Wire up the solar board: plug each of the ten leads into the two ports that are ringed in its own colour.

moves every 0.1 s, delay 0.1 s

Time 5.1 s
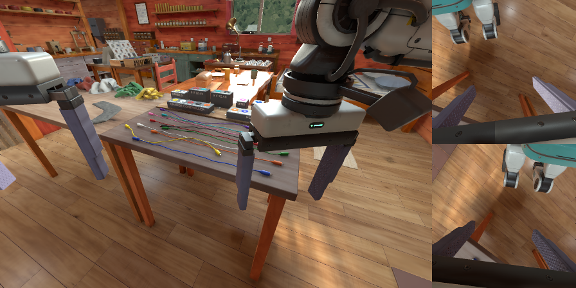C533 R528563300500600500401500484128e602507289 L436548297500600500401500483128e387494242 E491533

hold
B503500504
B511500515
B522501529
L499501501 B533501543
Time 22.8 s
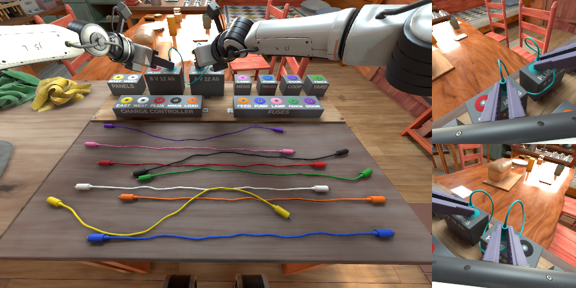C548 R482565404457553573586500551012e563516303 L457566403541553574587501451013e396520288 E500549

R501504500499500499500 L499504500497500501500
R501502500 L499502500498500501500
hold
hold
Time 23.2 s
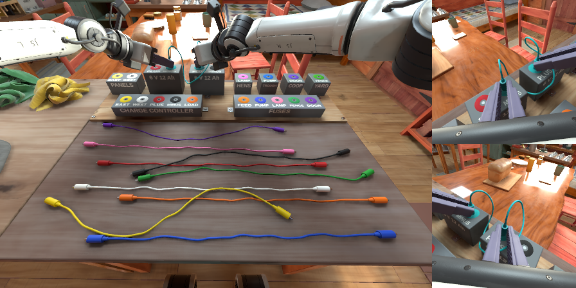C548 R483565403457553573586500551012e563514301 L457565402542554573587500450013e396519286 E500549

R501502500499501499512 L499502500499500501512
hold
hold
R501502500500500500500
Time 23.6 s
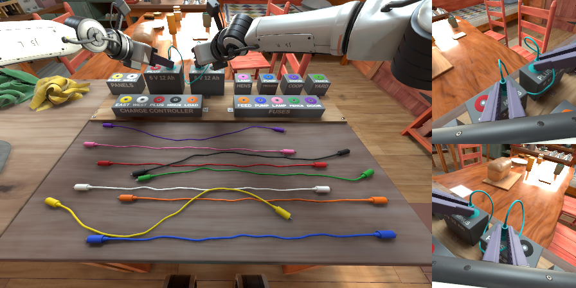C548 R483565403457553573586500551012e563514301 L457565402542554573587500450013e396519286 E500549

hold
hold
R500498500 L500498499
R501496498 L499497498
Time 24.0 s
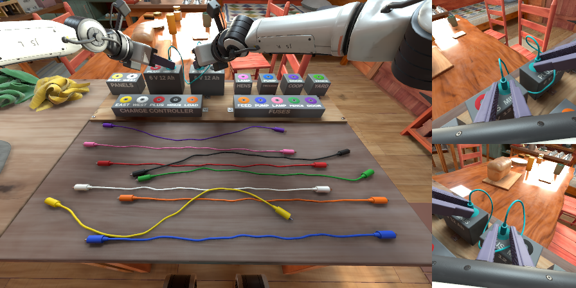C548 R483566403457553573586500551024e563514301 L457566402541555572587500450025e396519286 E500549

R502492496 L498494496
R504488493 L497489494
R506483490 L496484492
R507478488499500499500 L494480490
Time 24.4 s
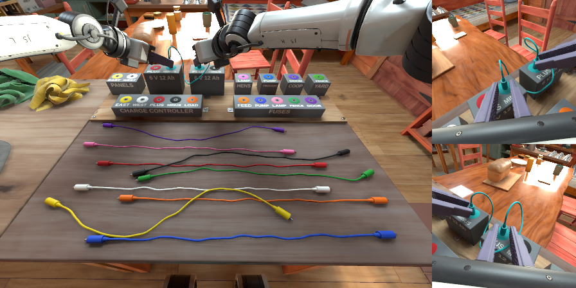C548 R484561400457553573586500550024e567510299 L455562400541555572587500450025e394516284 E500549

R508476486497499497500 L493478487498502503500
R509476484495497494500 L492477486496505507500
R513479483493495491500 L491478485495507511500
R515483481491494488500 L490481483493508513500
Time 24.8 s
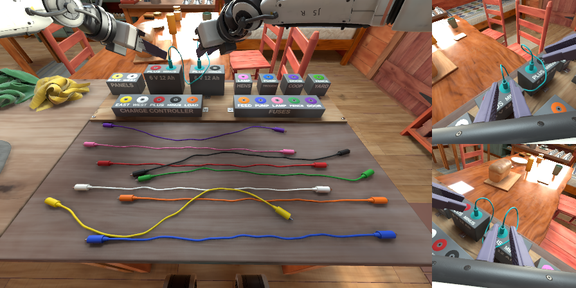C548 R488552395459558570585498552024e571505297 L453553395541559569585503447025e392513281 E500549

R518489479489494487500 L490486480492509515500
R520496478489494487500 L488491478492510515500
R522503478489494487500 L486498477492510515500
R522507479489494487500 L486504477492509515500
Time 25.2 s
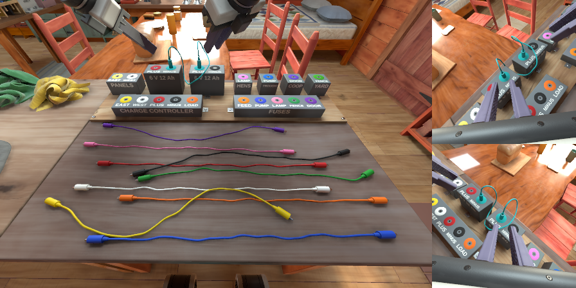C548 R496547386465575557579490560024e572501295 L448547386535574557575514435025e394507280 E500549

R522508480490494487500 L486508477493509515500e505488498
R522509480490494487500 L486510477492509515500
R522510480489494487500 L487510477492509516500
R522510480489494487500 L487510478492509516500
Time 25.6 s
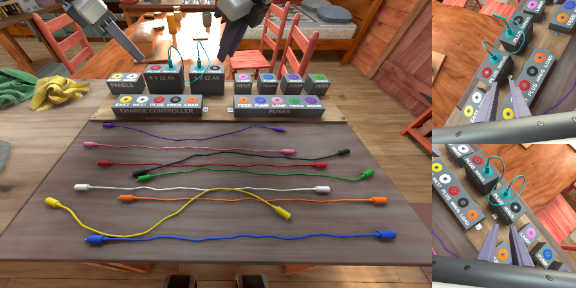C548 R506550377477588542570485569024e572499294 L442549376524587543561521423025e396502279 E500549

R522510480489494487500 L486511478492509515500
R522510480490494487500 L487511478492509515500
R522511480490494486500 L487510477492509515500
R522510480489494486500 L487510477492509515500
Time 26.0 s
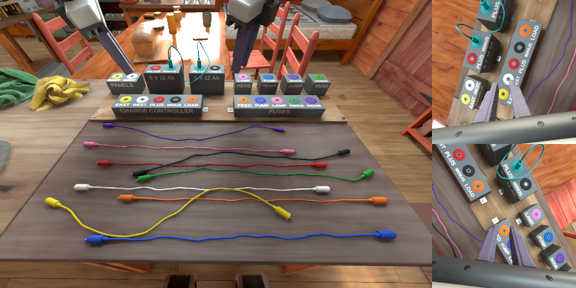C548 R517555367494597524559484579024e569499295 L435554365505596528541524412025e399499279 E500549

R522509479489494487500 L486511478492509515500
R522510480489494487500 L487512478492510515500
R522512481489494487500 L487513479492510515500
R521514482490494487500 L486515481492509515500
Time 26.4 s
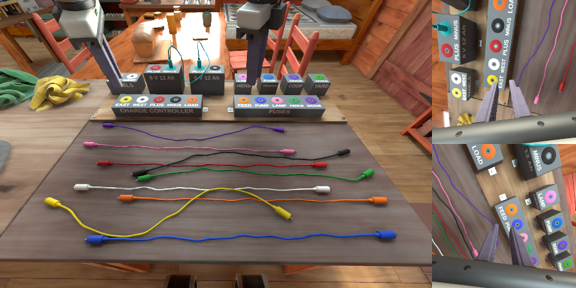C548 R526558359511599510549486586024e566500295 L430559356489598518525521405025e400498279 E500549

R520517484490494487500 L486518485492509515500
R519521486489494487500 L487521489493509515500
R517524489489494487500 L488524493493509515500e514501510
R514525492490494487500 L489524497492509515500
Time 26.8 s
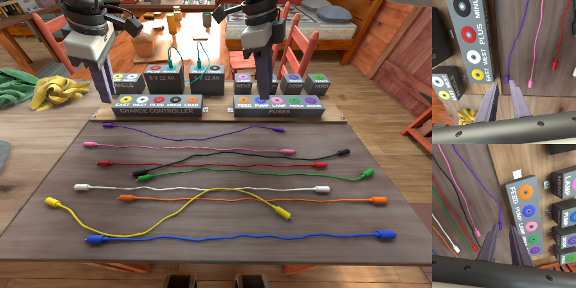C548 R535566352530595497538491592024e563503297 L424567349468594510507513401025e402498281 E500549

R511524495491494488500 L491522500493509514500
R508521497492495489500 L492520501494507512500
R506515498494497492500 L495514500496505508500
R504510499497498496500 L497508500498503504500
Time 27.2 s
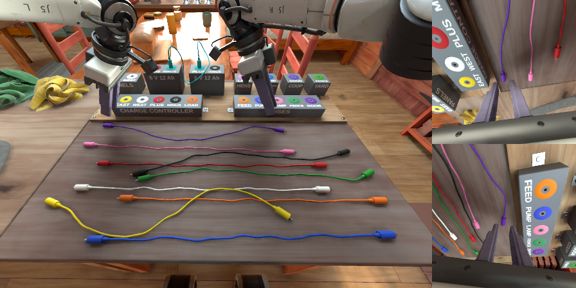C548 R540576350548587487529498596024e555511300 L420576348450587505493502400025e409500286 E500549

R502505500 L499505500499501502500
L499502500
hold
hold
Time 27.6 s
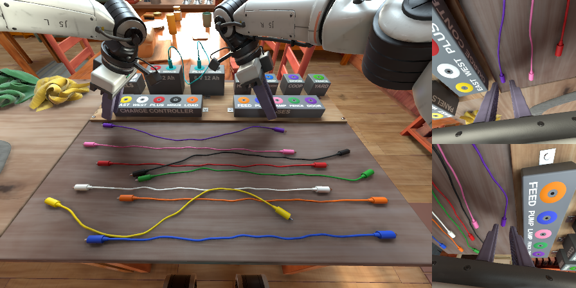C548 R541579349551585486527500596024e553514300 L419579348447584505490499400025e411501288 E500549

hold
R503505499 L498504500
R506512498e506499500 L495509500500501499500e491508500
R511519496 L490516500500502499500e485514500
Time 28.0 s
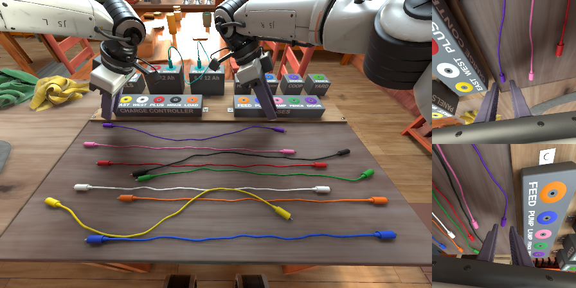C548 R542580349551585486527500596024e554514301 L419580348447585505490499400025e410502288 E500549

R513523495 L487521500501503500500e485514499
R512522496 L488519501501502500500
R510518497 L491515501e491511500
R507512498 L494510502e493511501
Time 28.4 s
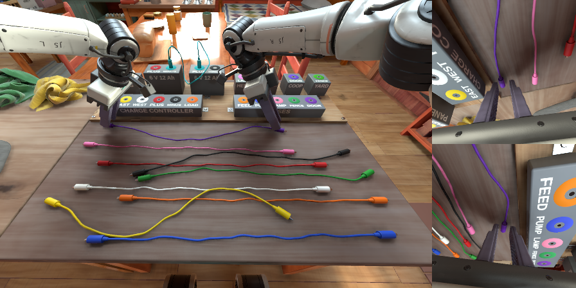C548 R547589348551585486527500596024e559515301 L414587348448585507487500401025e405507287 E500549

R505507499 L495507502e495509501
R502503499 L496506501500501500500e496506500
L497506501
L498505500
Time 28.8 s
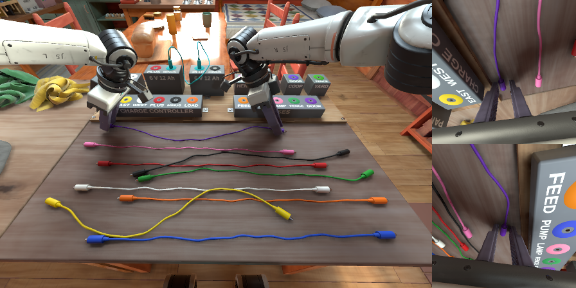C548 R549593347551585486527500596024e562516301 L411591349448585507486500401025e402511288 E500549

L499503500
hold
R501501500500500500476 L500501500500500500475
hold
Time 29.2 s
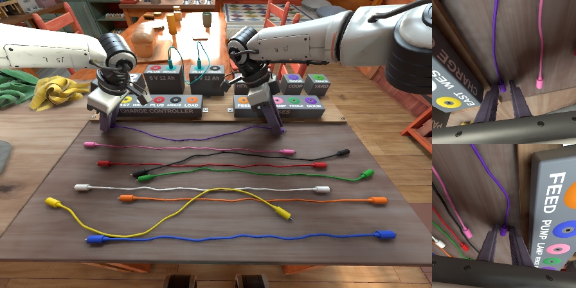C548 R549592347551585486527500596024e562516301 L411592349448585508486500401025e402512288 E500549

hold
hold
hold
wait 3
R500498500 L500496501
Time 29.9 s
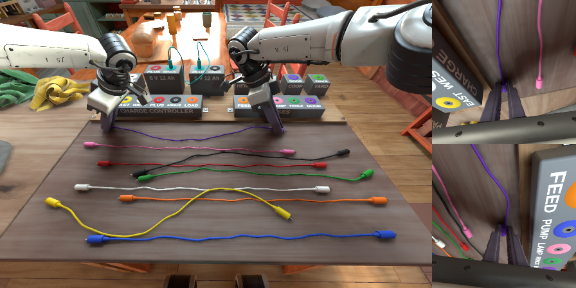C548 R549592347551585486527500596012e562516302 L411592349448585507486500401013e402512288 E500549

R499494501 L501490501
R498486501500501501500 L502479500501499499500
R497480500501501503500 L504470500502498497500
R497474501504502506500 L506460500503495493500
